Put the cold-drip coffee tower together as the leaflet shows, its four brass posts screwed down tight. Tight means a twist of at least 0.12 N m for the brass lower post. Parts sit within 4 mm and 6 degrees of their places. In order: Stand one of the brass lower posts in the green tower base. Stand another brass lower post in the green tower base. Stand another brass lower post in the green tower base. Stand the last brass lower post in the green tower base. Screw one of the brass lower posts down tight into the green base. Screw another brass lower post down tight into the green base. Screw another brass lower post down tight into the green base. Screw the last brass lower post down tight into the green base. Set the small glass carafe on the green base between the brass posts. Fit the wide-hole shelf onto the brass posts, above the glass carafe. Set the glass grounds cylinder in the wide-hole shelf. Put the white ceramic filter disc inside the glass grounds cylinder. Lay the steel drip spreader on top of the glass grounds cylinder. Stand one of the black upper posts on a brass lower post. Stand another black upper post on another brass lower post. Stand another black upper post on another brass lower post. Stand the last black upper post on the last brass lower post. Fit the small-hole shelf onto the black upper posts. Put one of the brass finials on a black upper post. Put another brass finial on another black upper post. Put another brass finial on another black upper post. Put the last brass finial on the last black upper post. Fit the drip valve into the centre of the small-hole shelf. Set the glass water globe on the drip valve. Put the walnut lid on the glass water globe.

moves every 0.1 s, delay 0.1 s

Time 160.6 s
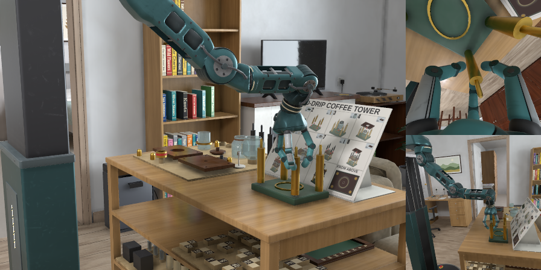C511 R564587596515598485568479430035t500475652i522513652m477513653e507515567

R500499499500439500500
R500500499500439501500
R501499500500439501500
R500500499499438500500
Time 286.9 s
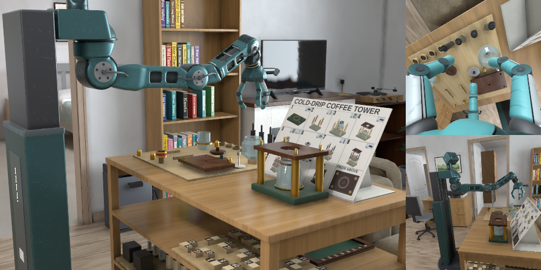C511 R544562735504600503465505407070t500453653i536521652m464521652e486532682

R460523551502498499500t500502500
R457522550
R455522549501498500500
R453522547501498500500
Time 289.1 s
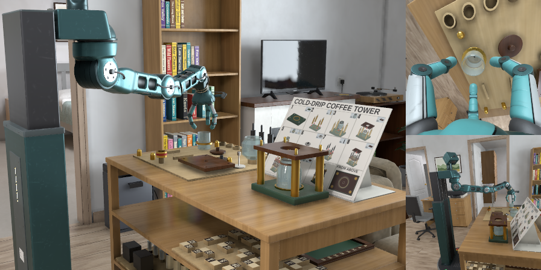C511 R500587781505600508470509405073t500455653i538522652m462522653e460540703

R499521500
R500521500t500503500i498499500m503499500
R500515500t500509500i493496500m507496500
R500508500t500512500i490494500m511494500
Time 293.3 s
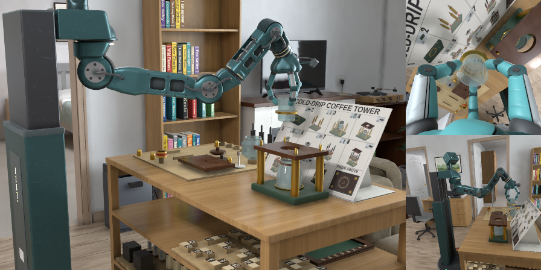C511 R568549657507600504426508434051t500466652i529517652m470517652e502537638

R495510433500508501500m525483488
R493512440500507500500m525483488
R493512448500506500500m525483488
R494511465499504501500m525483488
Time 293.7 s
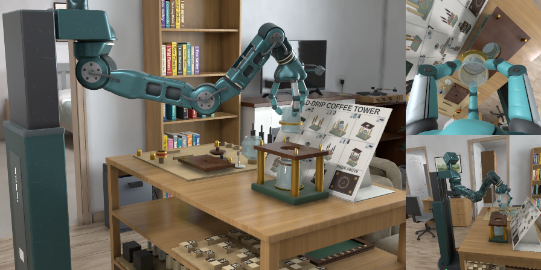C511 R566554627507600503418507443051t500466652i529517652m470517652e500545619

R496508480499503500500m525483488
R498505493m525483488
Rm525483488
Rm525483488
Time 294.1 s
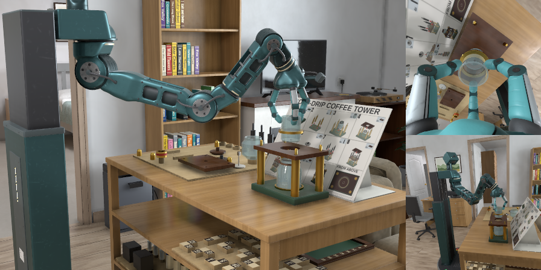C511 R564558619507600502416507446051t500466652i529517652m470517652e499548616

Rm525483488
Rm525483488
Rm525483488
Rm525483488
Rm525483488
Rm525483488
Rm524483488
R499501500m524483488
R499506500501500500500m524483488
R498511499m524483488
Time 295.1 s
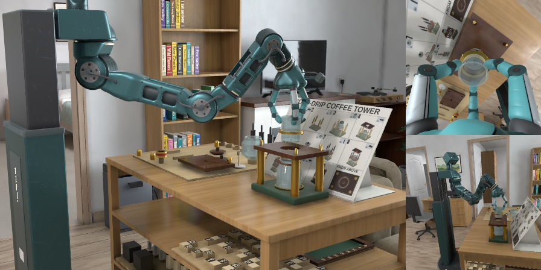C511 R564558619507600502416507446051t500466652i529517652m470517652e499548616

R498511499501500500500m524483488
R499508500m524483488
R500506500m524482488
R500506500m524482488
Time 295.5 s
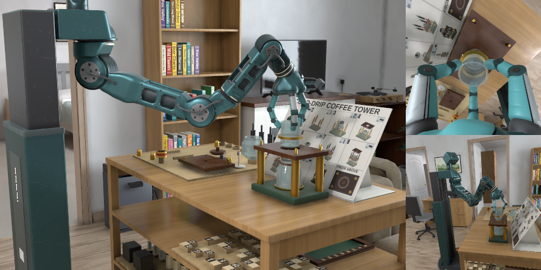C511 R564562619507600503416508446051t500466652i529517652m470517652e498551616

R500505500m524482488
R500505500m524482487
R500508500m524482487
R499510500m524482488
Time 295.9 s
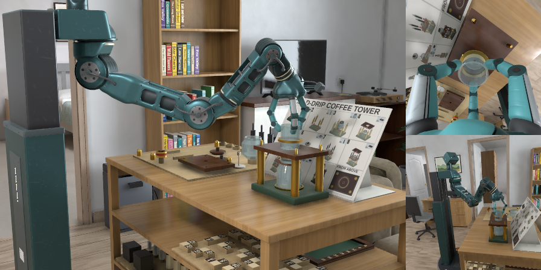C511 R564564619507600503416508446051t500466652i529517652m470517652e497553616

R499510500m524482488
R500508500m524482488
R500506500m524482488
R500504500m524482488
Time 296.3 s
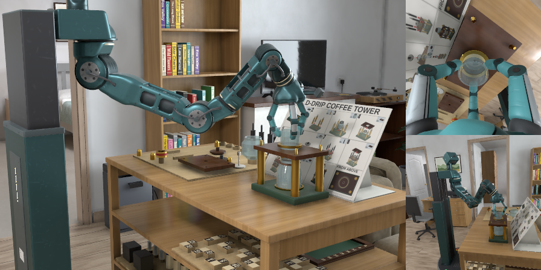C511 R564568619507600503416508446051t500466652i529517652m471517652e496556616

Rm524482488
Rm524482488
Rm524482488
Rm524482488
Rm524482488
Rm524482488
Rt500515495i482489493m518486492
Rt500505499i494496498m506495498
Rt500499500i501500500m499500500
Rt500499500
Rt500498500i501501500m499501500
Rt500498500i502501500m499501500
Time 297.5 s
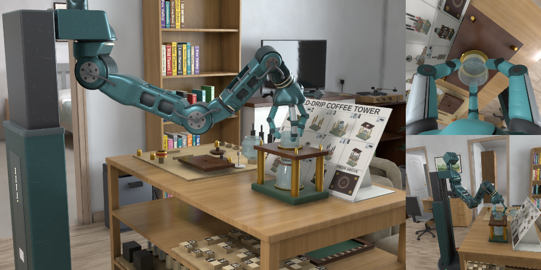C511 R564569619507600503416508446057t500463652i531518652m468518652e496556616

Rt500494500i505503500m495503500
Rt500492500i507504500m493504500
Rt500494500
hold
hold
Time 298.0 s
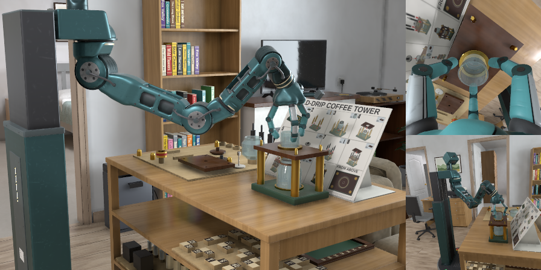C511 R564569619507600503416508446070t500456652i537521652m463521652e496556616

hold
R500499501
R500493501
R499486501
R499475502500499500500
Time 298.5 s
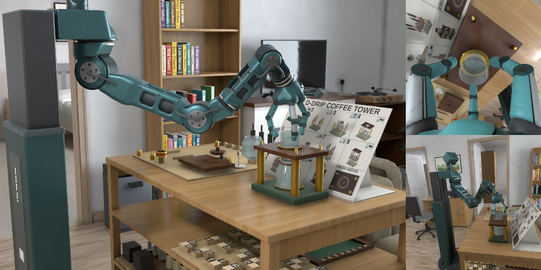C511 R564567619507600503416508446072t500456652i538522652m461522652e496555616

R499468506500498500500t500502500i498499500m502499500
R498472519500493500500t500508500i493496500m507496500
R496486533499488501500t500512500i490494500m510494500
R493504549499483501500t500511500i490494500m510494500
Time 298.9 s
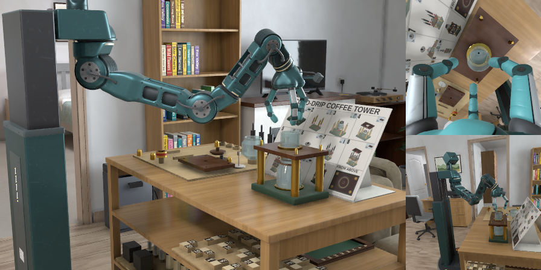C511 R563557624507600504420508441064t500460652i535520652m465520652e499548617

R490517560499479501500t500511500i491495500m510494500
R486524564499477501500t500511500i491495500m510494500
R482524563499477501500t500510500i491495500m510494500
R479525561499477502500t500502499i496498499m504498499
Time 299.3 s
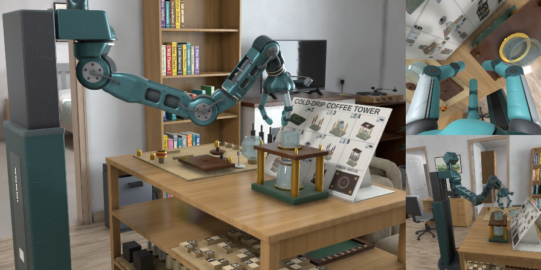C511 R559564648505600503441505419037t500475652i524514652m477514652e499552630

R476524560499477502500t500509496i488493495m512493494
R474525559499476501500t500502500i498499500m502499500
R472524557499476501500t500504499i495497498m506497498
R469525555499477501500t500509497i489494495m511493495
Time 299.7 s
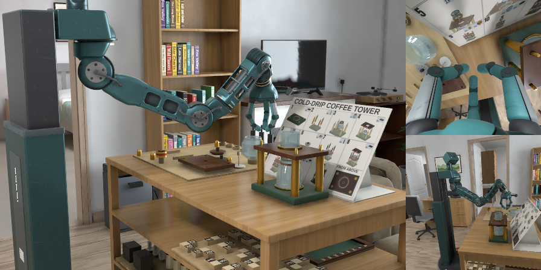C511 R547575676502600502475502403021t500481651i516509650m484509651e493561647

R467524552499477501500t500498501i502501501m498501501
R468524546499479501500t500504499i495497498m505497498
R472523538500482501500t500493504i508504505m491505505
R480519525500488501500t500496502
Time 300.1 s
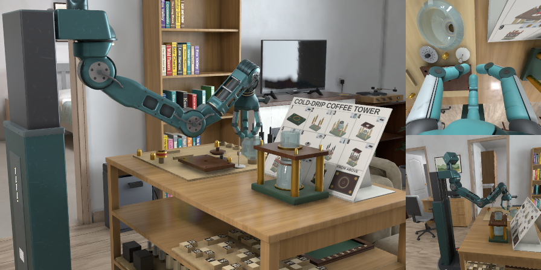C511 R534585695500600500505500400013t500484650i512507649m488507649e486567657

R488513514500493501500
R495507506
hold
hold
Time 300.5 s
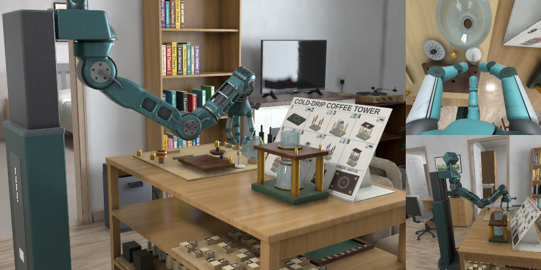C511 R531589699500600500511500401025t500479652i518510652m482510652e484569659

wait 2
R500508500
R500517500500499499500
R500523500
R500523500t500503500i498499500m502499500
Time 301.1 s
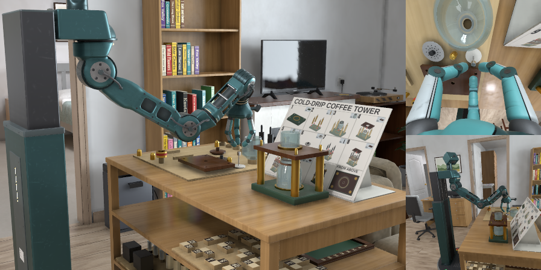C511 R531593699500600500512500401025t500479652i518510652m482510652e482572659

R500516500t500505500i496498500m504498500
R500509500
R500502500t500505500i496498500m504498500
Rt500505500i496498500m504498500
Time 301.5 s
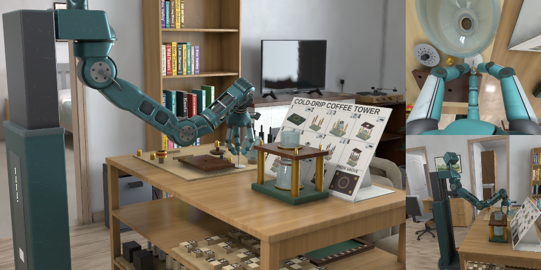C511 R531599699500600500512500401017t500484652i515508652m485509652e481574658

Rt500505500i496498500m504498500
Rt500505500i496498500m504497500
Rt500503500i496497500m505497500
Rt500503498i495497497m505497497
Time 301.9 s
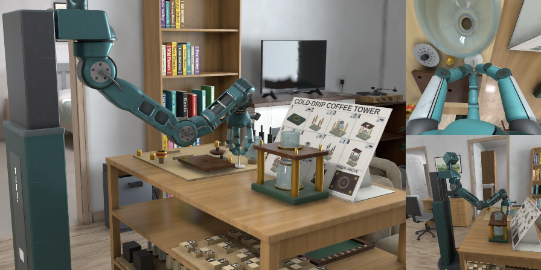C511 R531599699500600500512500401010t500488653i512507653m488507653e481574658

Rt500509494i488493492m512493492
Rt500515491i481489487m519489487
Rt500516491i481489486m519489486
Rt500515492i481489487m519489487
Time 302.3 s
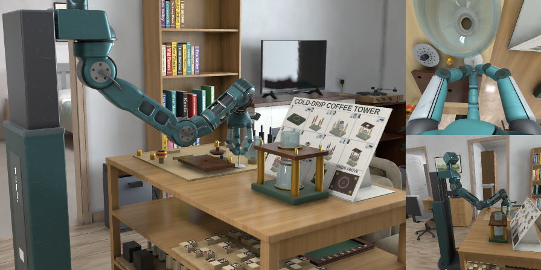C511 R531599699500600500512500401006t500489652i510506652m490506652e481574658

R500496500
R500490500
R500477500
R500462500
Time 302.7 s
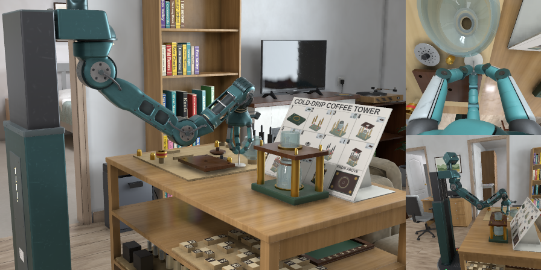C511 R531597699500600500512500401006t500490652i510506652m490506652e482572659

R504453495502503500500
R510454487506508501500
R519460474506514501500
R528466463501520500500
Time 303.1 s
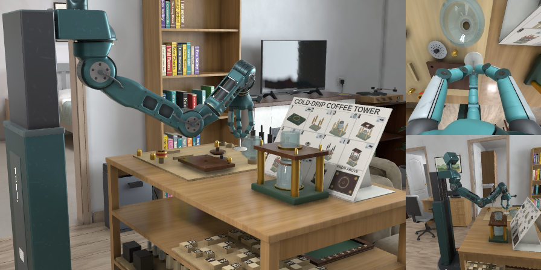C511 R534578696500600505505505400006t500490652i510506652m490506652e489564656

R534471453497525501500
R535473446495529501500
R533473441496531501500
R530473440498530500500
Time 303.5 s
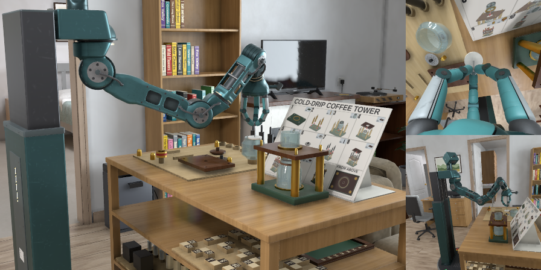C511 R546568679500600502473502404006t500490652i510506652m490506652e495556649

R527474439499529500500
R524475438499528500500
R520475437499528500500
R517476436499528499500
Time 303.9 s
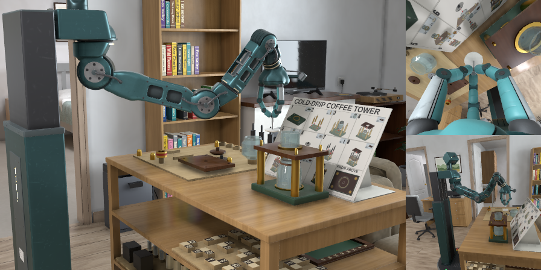C511 R557557653499600501436500423006t500490652i510506652m490506652e500547636

R514478438499527499500
R511483440500525499500
R507489453500520500500
R504496470499513500500
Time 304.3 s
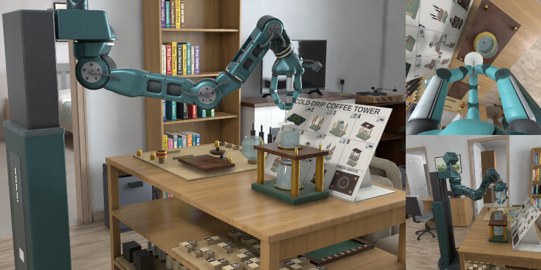C511 R563548624500600501410501457006t500490652i510506652m490506652e502537620

R501500487499506500500
R500501496
hold
hold
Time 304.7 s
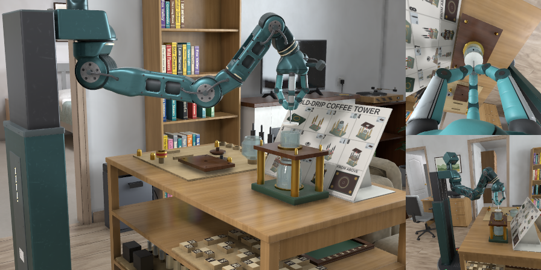C511 R564547619500600501406500465006t500490652i510506652m490506652e502537619

hold
hold
R500500501
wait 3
R500506500500500499500
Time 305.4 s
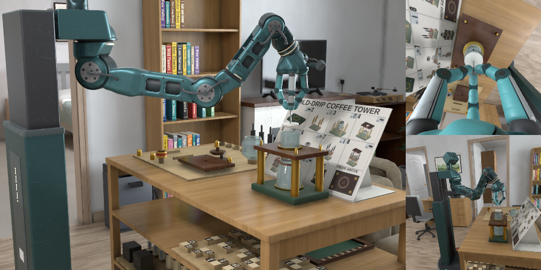C511 R564547619500600500407500464006t500490652i510506652m490506652e502537619

R500512501
R500512501
R501508500
R500506500
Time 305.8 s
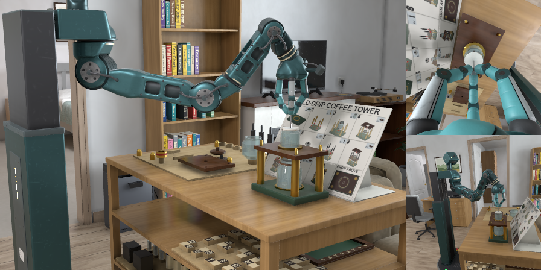C511 R564551619501600500407501464006t500490652i510506652m490506652e501540619

R500506500
R500505500
R500505500t500514492i482489488m519488487
hold
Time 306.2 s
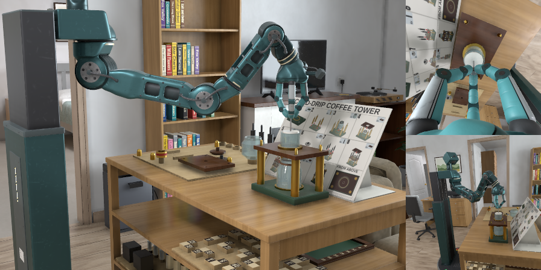C511 R564554619501600500407501464006t500490652i510506652m490506652e501543619

hold
R500500500
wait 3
R500505500
R499510500
R499514500
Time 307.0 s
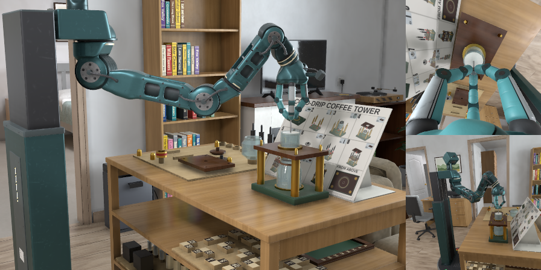C511 R564556619501600500407501464006t500490652i510506652m490506652e500545619

R500515500
R500517500
R500516500
R500514500
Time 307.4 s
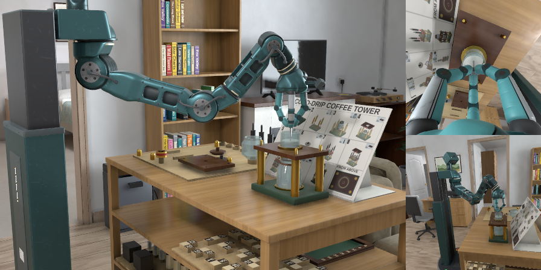C511 R564562619501600500407501464006t500490652i510506652m490506652e499550619

R500511500
R500507500
R500504500
hold
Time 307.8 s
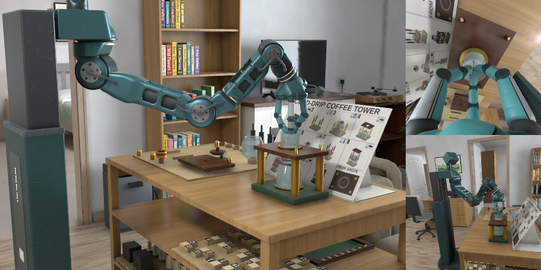C511 R564566619501600500407501464006t500490652i510506652m490506652e498552619

Ri482489488m519488486
Ri482489488m519488486
Ri482489488m519488486
Ri482489488m519488486
Ri482489488m519488487
Rt500511495i487492492m514490491
Rt500504498i495497497m505497497
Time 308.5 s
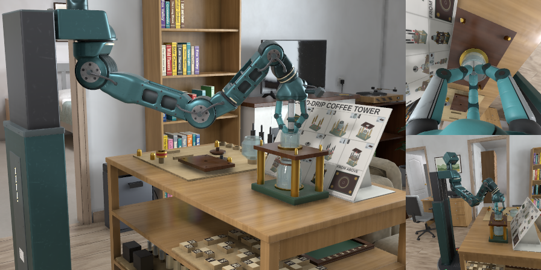C511 R564566619501600500407501464006t500490652i510506652m490506652e498552619

Rt500499500i501500500m499500500
Rt500499500
Rt500498500i501501500m499501500
Rt500498500i502501500m498501500
